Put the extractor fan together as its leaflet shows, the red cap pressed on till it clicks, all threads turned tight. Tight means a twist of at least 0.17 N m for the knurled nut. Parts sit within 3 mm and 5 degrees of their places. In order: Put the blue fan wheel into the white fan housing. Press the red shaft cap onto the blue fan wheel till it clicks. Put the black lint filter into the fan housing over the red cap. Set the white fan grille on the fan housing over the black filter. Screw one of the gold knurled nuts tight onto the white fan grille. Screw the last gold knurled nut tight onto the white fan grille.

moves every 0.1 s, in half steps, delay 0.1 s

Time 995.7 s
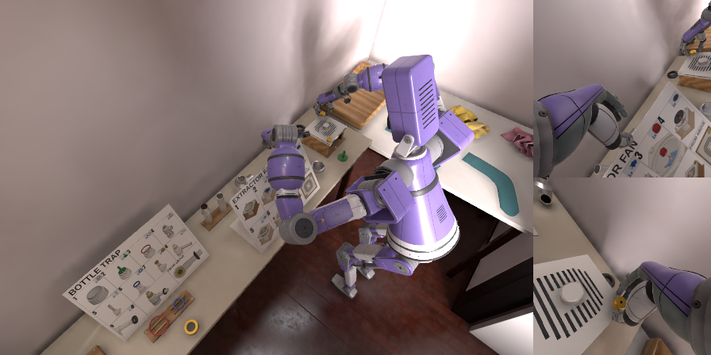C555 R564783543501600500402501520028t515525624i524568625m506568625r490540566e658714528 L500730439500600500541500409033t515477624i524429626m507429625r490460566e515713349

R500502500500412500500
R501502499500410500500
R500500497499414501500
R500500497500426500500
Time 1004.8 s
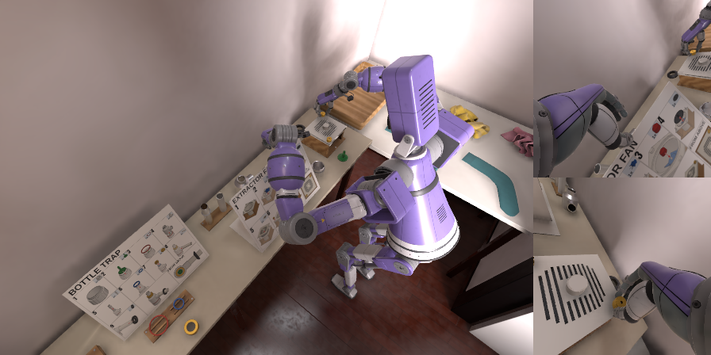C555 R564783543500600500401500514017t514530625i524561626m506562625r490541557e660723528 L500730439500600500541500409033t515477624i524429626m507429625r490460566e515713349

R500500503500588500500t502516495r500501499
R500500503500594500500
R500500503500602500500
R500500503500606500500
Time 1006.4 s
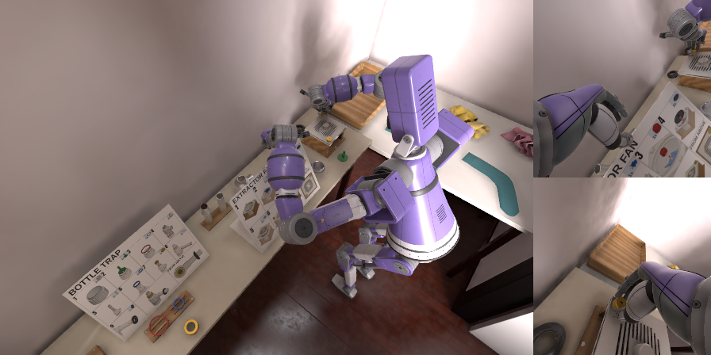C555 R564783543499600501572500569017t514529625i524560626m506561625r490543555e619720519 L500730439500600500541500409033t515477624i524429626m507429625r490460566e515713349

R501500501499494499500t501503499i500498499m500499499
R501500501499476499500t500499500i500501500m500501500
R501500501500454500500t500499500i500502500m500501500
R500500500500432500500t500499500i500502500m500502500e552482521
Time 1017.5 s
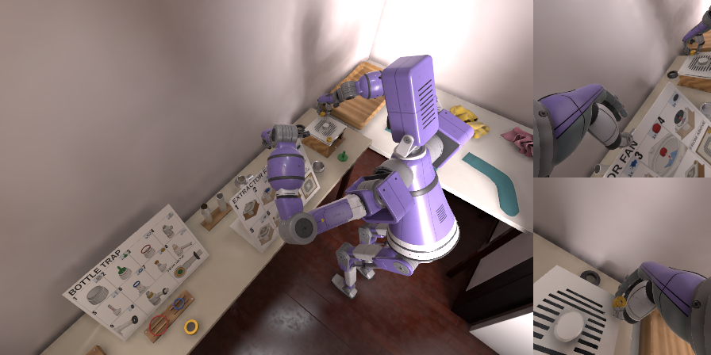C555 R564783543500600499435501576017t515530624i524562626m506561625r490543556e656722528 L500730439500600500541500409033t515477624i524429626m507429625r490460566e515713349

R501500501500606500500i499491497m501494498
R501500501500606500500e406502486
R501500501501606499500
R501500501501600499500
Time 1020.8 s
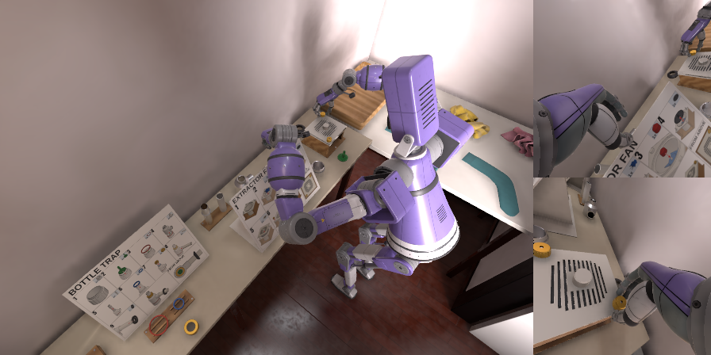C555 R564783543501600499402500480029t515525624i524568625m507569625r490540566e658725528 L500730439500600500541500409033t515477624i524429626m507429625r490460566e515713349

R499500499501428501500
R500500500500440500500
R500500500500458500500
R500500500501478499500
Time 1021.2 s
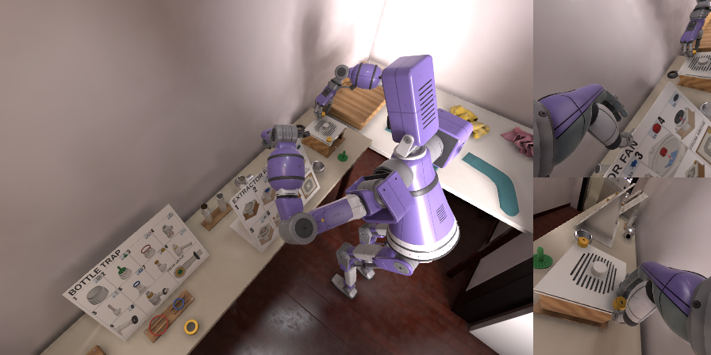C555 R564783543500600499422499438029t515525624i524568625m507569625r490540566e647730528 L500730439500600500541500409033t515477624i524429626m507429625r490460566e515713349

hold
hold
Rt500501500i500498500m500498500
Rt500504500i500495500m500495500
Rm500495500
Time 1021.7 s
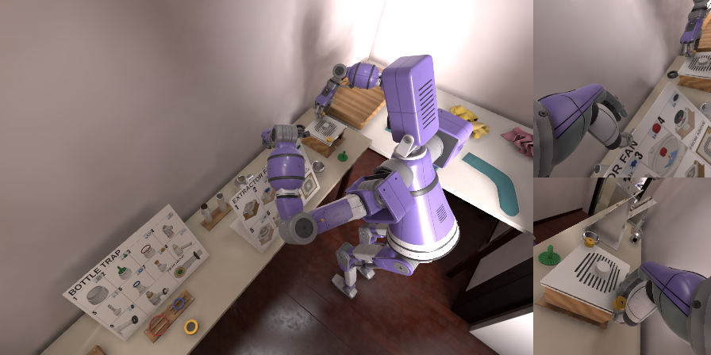C555 R564783543500600500426500433028t515525624i524568625m507568625r490540566e644731527 L500730439500600500541500409033t515477624i524429626m507429625r490460566e515713349

Rt500504500i500495500m500495500
Rt500504500i500495500m500495500
Rt500499500i499494500m500499500
R500500500t500504499i499498499m499498499
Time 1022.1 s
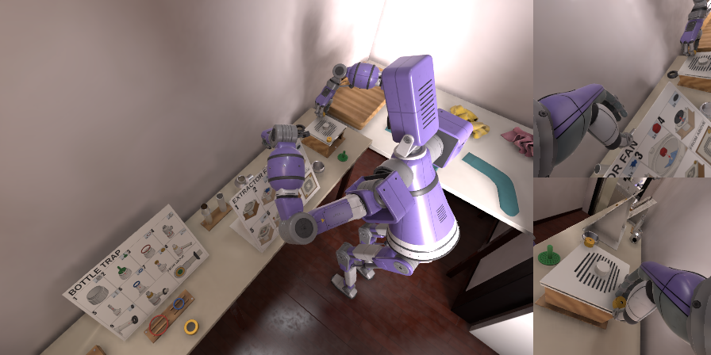C555 R564783543500600500425500433019t515528624i524562626m507563626r490540566e644731527 L500730439500600500541500409033t515477624i524429626m507429625r490460566e515713349

Rt501510497i499497498m499495497r500500498
R501500501500502500500t501513496i499496497m500494497r500500497
R500500500500518500500t501510497i499496498m500496498
R500500500500540500500t501508498i499495499r500500497e543490504
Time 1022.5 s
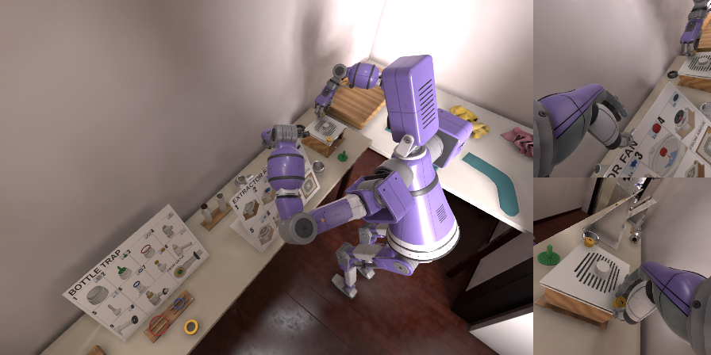C555 R564783543501600500424500435017t515530624i524562625m506563625r490540563e644731527 L500730439500600500541500409033t515477624i524429626m507429625r490460566e515713349

R500500500500562500500t501509498m500495498r500500497
R500498503500578500500
R500500503500584503500t501511497i499494498m500494498r500500497e555470502
R501500501500582503500t501512497
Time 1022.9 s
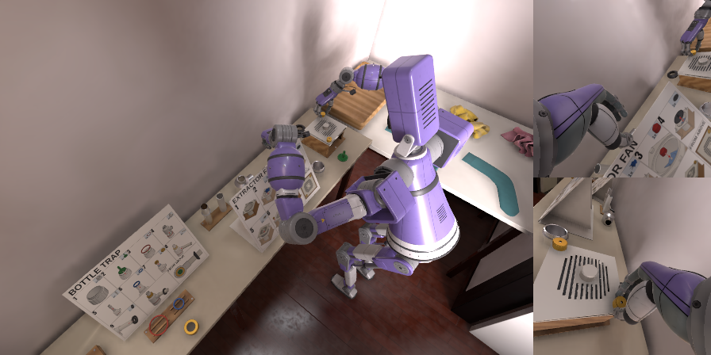C555 R564783543501600500403501476018t515530624i524562625m507563625r490540560e654728528 L500730439500600500541500409033t515477624i524429626m507429625r490460566e516713349

R501500501499580501500t500513497i499493498m499494498r500501497
R500500500499580501500
R500500500500578500500
R501500501500582500500r500501499
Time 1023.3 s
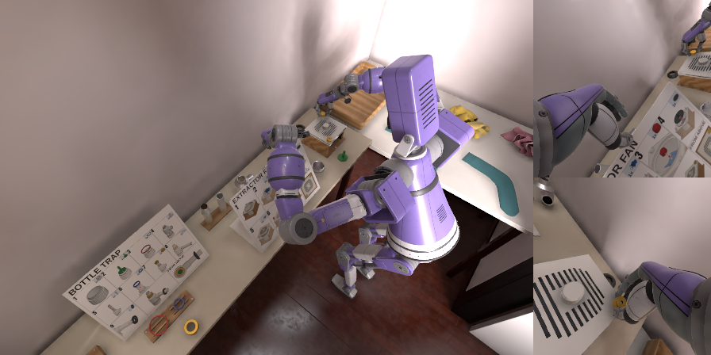C555 R564783543500600500405500532017t515530624i524562625m506563625r490541557e660721528 L500730439500600500541500409033t515477624i524429626m507429625r490460566e515713349

R500500503500590500500
R500500503500600500500
R500500503500606500500
R500500503500606500500e418500494
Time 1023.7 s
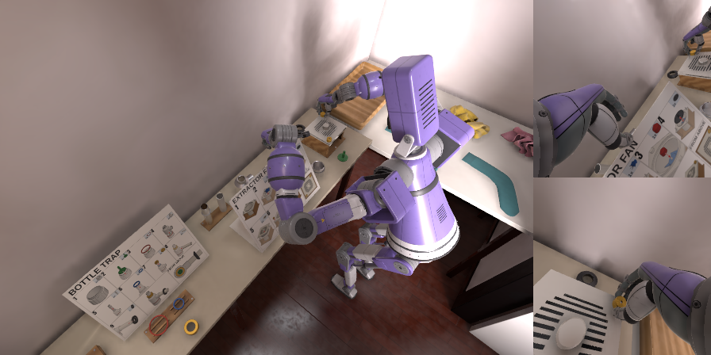C555 R564783543500600499444500583017t515530624i525562625m506562625r490542556e655720528 L500730439500600500541500409033t515477624i524429626m507429625r490460566e515713349

R500500503501604499500
R501500501501604499500
R501500501501604499500e409508477
R501500501500600500500
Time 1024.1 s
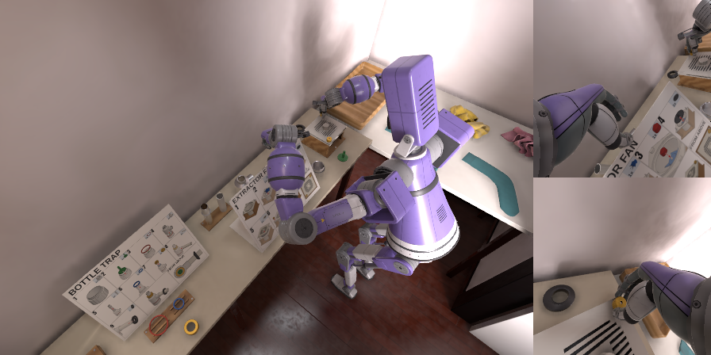C555 R564783543499600500514500599017t515529624i524561625m506562625r490542556e638721526 L500730439500600500541500409033t515477624i524429626m507429625r490460566e515713349

R503500500501590499500e424504473
R503502500499574499500t502514496r500501500e437490474
R503500500499556499500e451478476
R503500500500538500500e465478481
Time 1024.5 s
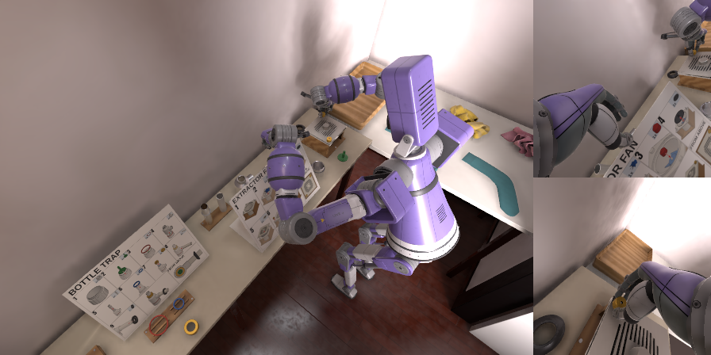C555 R564783543499600500567501574017t515529624i524561625m506562625r490543556e622722521 L500730439500600500541500409033t515477624i524429626m507429625r490460566e515713349

hold
R503500500500506500500
hold
hold
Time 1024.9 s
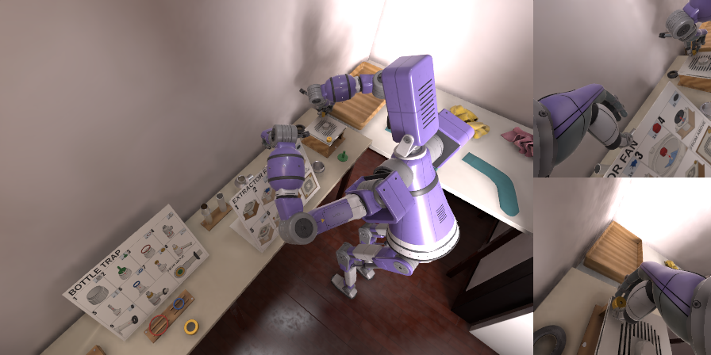C555 R564783543499600500577500564017t515529624i524561625m506562625r490543556e618719518 L500730439500600500541500409033t515477624i524429626m507429625r490460566e515713349

R501500501t501508498i499497499m500497499
R501500501500492500500t500501500i500499500m500499500
R501500501500474500500t500499500i500501500m500501500
R500500500500450500500t500499500i500502500m500502500
R500500500500424500500t500499500i500503500m500503500
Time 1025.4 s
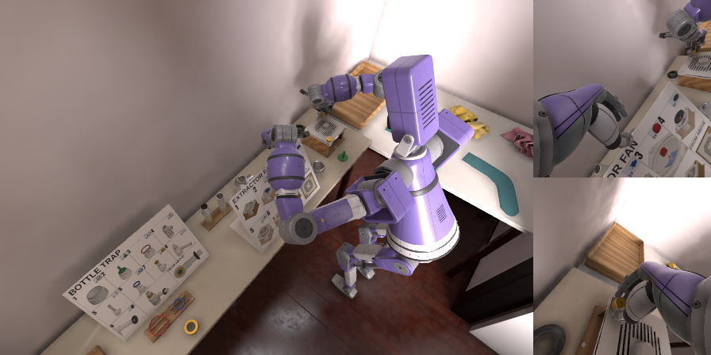C555 R564783543500600500572500569019t515527625i524561625m506562625r490543556e619718519 L500730439500600500541500409033t515477624i524429626m507429625r490460566e515713349

R500502500500408500500t500498500i500503500m500503500e573480527
R500500500500396500500t500496500i500504500m500504500
R500500500500390500500t499497499e593480524
R500500500500388500500t500499500i500503500r500499502
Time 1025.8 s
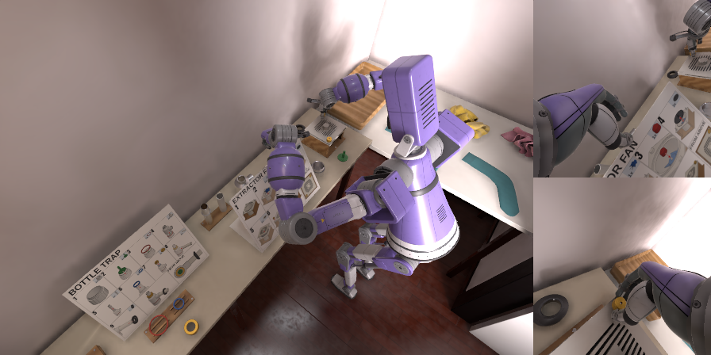C555 R564783543500600500519500598026t515525625i524565625m506566625r490543556e632715524 L500730439500600500541500409033t515477624i524429626m507429625r490460566e515713349

R500500497499386501500t500501500m500501500r500499505
R500500497499386501500t500502500r500497506e592504510
R500498500499390501500r500498506
R500498500499400501500i499500500r500499505e552494500
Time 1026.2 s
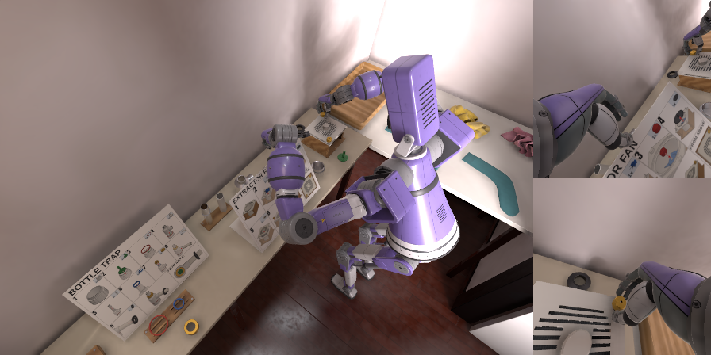C555 R564783543501600500444500583029t515524625i524568625m506568625r490541561e651714527 L500730439500600500541500409033t515477624i524429626m507429625r490460566e516713349

R500500500499416501500
R497498500500422503500
R499500501499426501500
R497498503499428501500e502544504
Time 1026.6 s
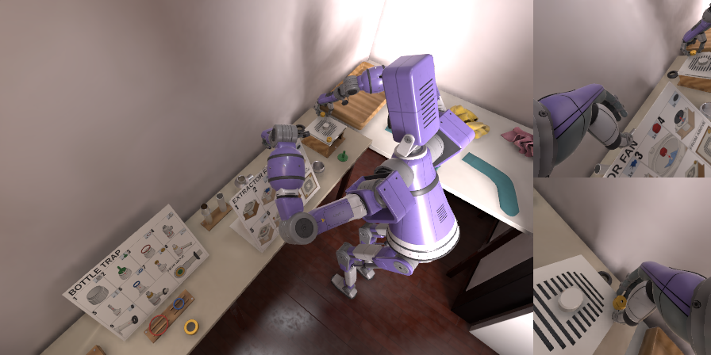C555 R564783543501600500405501532028t515525624i523568625m506568625r490540565e658714528 L500730439500600500541500409033t515477624i524429626m507429625r490460566e516713349

R499500501499426501500e493566504
R500502500501422501500
R500500500501418501500
R499500499500428500500
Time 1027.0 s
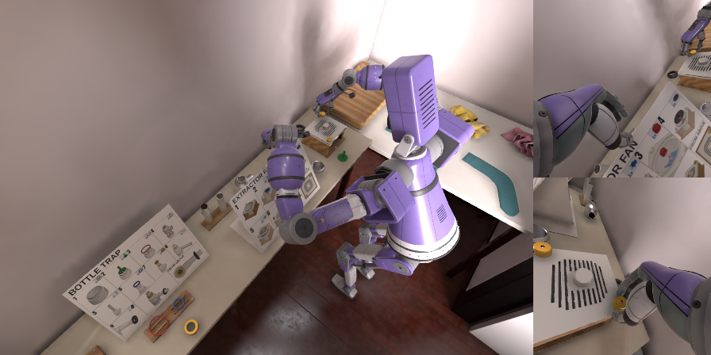C555 R564783543501600500402501480028t515525624i523568625m506568625r490540566e656725528 L500730439500600500541500409033t515477624i524429626m507429625r490460566e515713349

R499500499500444500500
R499500499500468500500
hold
R500500500500498500500
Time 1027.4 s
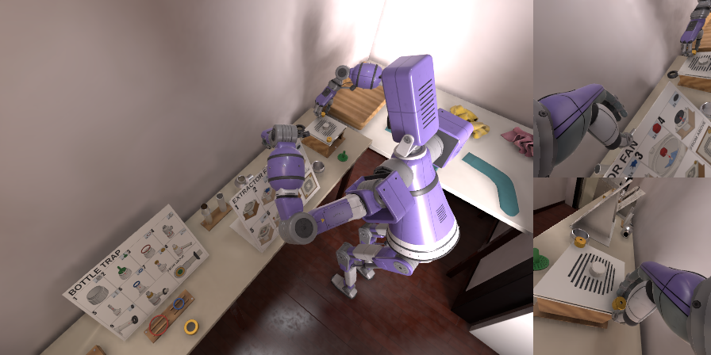C555 R564783543500600500418500443028t515525624i523568625m506568625r490540566e647729528 L500730439500600500541500409033t515477624i524429626m507429625r490460566e515713349

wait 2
Rt500503500i500498500m500498500
Rt500505500i500495500m500495500
Rt500505500
Rt500501500i500495500m500495500
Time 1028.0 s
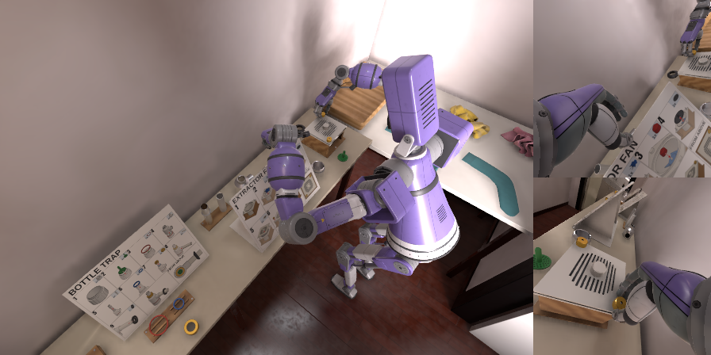C555 R564783543500600500418500442024t515527624i523566625m506566625r490540566e647729528 L500730439500600500541500409033t515477624i524429626m507429625r490460566e515713349

Rt500499500i500495500m500495500
Rt500505499i500498499m500498499
Rt501518495i499494498m500494497r500500498
Rt503528490i498490496m500490495r500500497
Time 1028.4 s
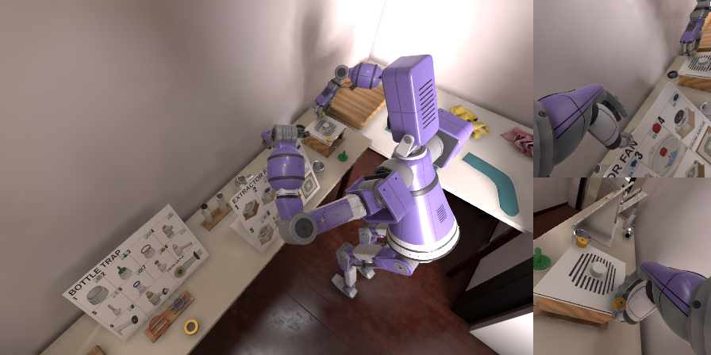C555 R564783543500600500418500442020t515527625i524562626m506562626r490540566e647729528 L500730439500600500541500409033t515477624i524429626m507429625r490460566e515713349

R501500501500502500500t504531488i498487495m500487494
R500500500500520500500i498486495m499486494r500500497
R500500500500542500500r500500497
R500500500500564500500
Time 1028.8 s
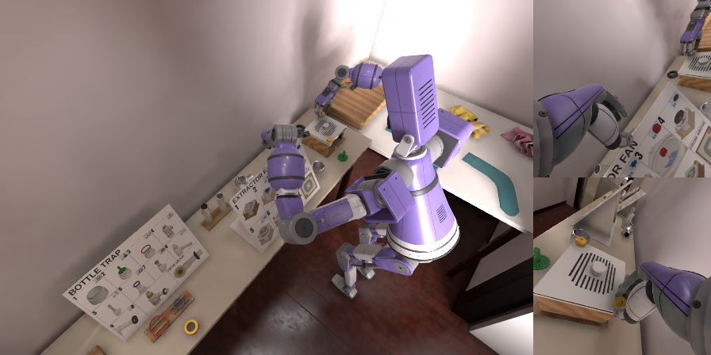C555 R564783543500600500416500446016t515530624i524562625m506562625r490540562e649729528 L500730439500600500541500409033t515477624i524429626m507429625r490460566e515713349

R500500500500580500500r500500497
R500500500500584500500e541462500
R500500500499582501500
R500500500499580501500r500501498
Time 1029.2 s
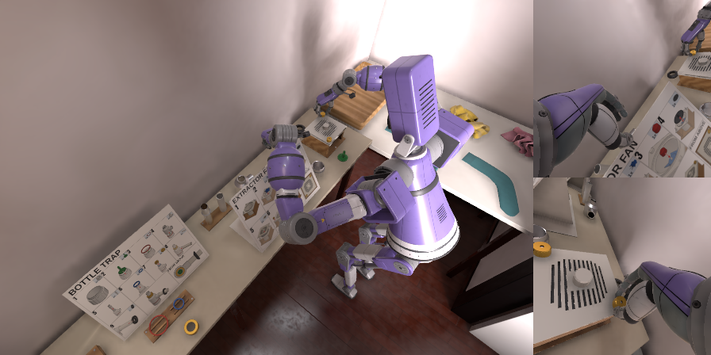C555 R564783543501600500400501495016t515531624i524562625m505561625r490540559e658724528 L500730439500600500541500409033t515477624i524429626m507429625r490460566e515713349

R500500500500582500500e501486499
R499500501500584500500
R499500501500586500500t503528489r500501499
R499500501500584500500
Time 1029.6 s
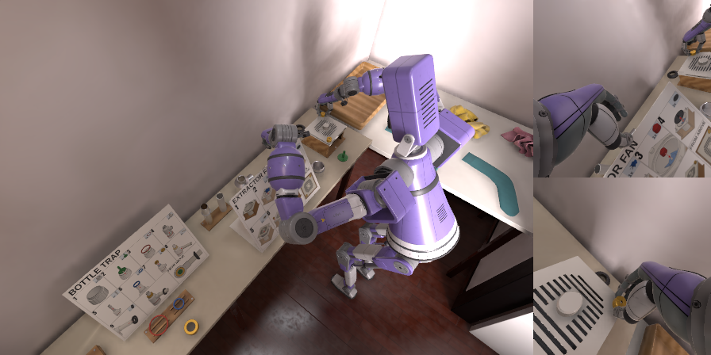C555 R564783543500600500413500550016t515531624i524562625m505561625r490541557e659720528 L500729439500600500541500409033t515477624i524429626m507429625r490460566e516713349

R499500501500578500500e453494500
R500500503500570500500
R500500503500566500500
R500500503500566500500
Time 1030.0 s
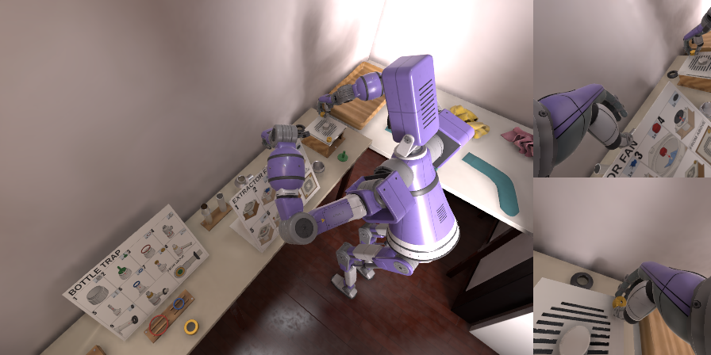C555 R564783543499600500452500588016t515531624i524561625m505561625r490542556e651720528 L500730439500600500541500409033t515477624i524429626m507429625r490460566e515713349

R500500503500564497500e442498492
R500500503500564497500
R502500504500566497500
R503500503499566499500
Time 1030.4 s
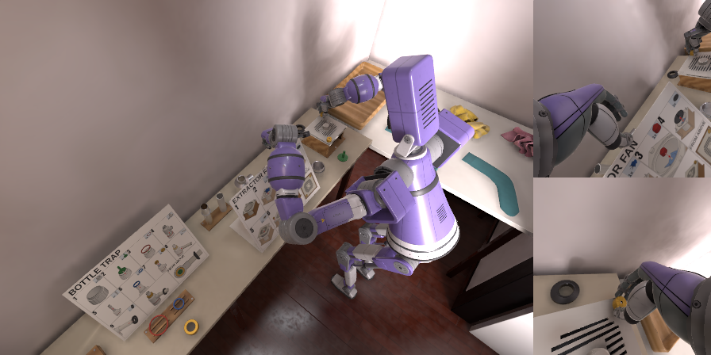C555 R564783543499600500494500600015t513531624i524561625m505561625r490542556e640720527 L500730439500600500541500409033t515477624i524429626m507429625r490460566e515713349

R503500503499566499500t508529489i497487495r500501500e446508485
R503500503500564500500
R504500501500558500500
R504500501499548499500t510529488m500486493
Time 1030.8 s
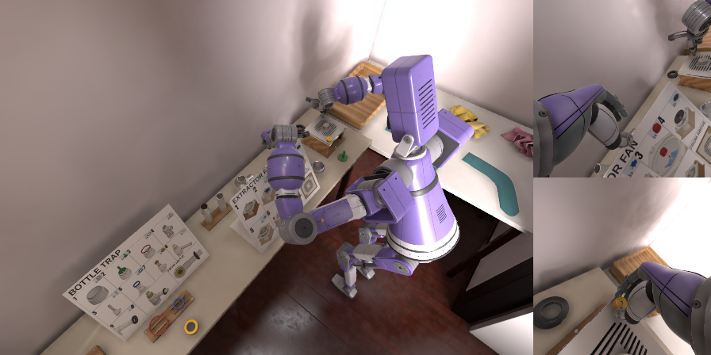C555 R564783543499600501538500592015t511531624i524560625m505561625r490543556e629722524 L500730439500600500541500409033t515477624i524429626m507429625r490460566e515713349

R504500501499532499500
Rt512529488e486498495
hold
Rt513530488
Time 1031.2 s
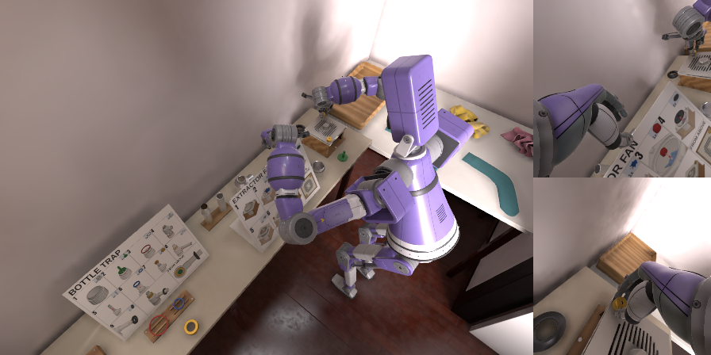C555 R564783543499600501559500581015t510531624i524560625m505561625r490543556e624724522 L500730439500600500541500409033t515477624i524429626m507429625r490460566e515713349

R504500501499502499500
R504500501499514499500e489492495
R504500501499530499500t514530488e474480487
R503500500499538499500e467480483
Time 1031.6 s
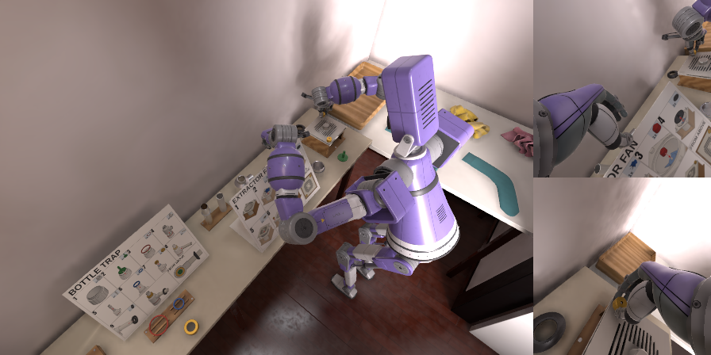C555 R564783543499600501561500579015t511530624i524560625m505561625r490543556e623723521 L500730439500600500541500409033t515477624i524429626m507429625r490460566e515713349

R503500500499536499500e470482483
R503500500499526499500
hold
hold
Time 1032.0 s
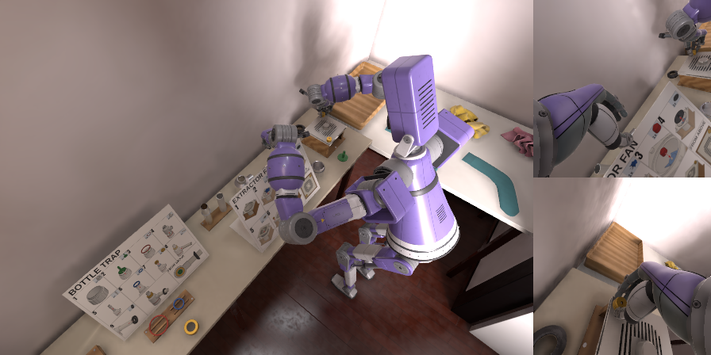C555 R564783543500600501577500564015t512530624i524559625m505561625r490543556e617719518 L500730439500600500541500409033t515477624i524429626m507429625r490460566e515713349

Rt512526490i497489496m500488494
Rt505511497i499495498m500495498
Rt500499500i500501500m499500500
R503496500t500499500m500501500
R503482500499494501500t501499500i500502500m500502500
R501464499499486501500t501499500i500502500m500503500e513466504
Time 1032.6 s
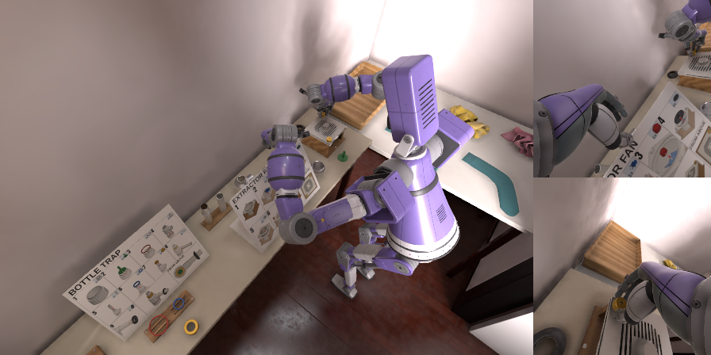C555 R564783543500600501578499563019t511527624i525561625m505562625r490543556e617719518 L500730439500600500541500409033t515477624i524429626m507429625r490460566e515713349

R503444497500480500500t501497500i500505500m500505500e521442501
R504434496499474499500t501494500i500508501m500507500r500498504e524440501
R508430491499468499500t502496500m501505500r500499505
R512436487500464500500i499504500m501503500r500499505
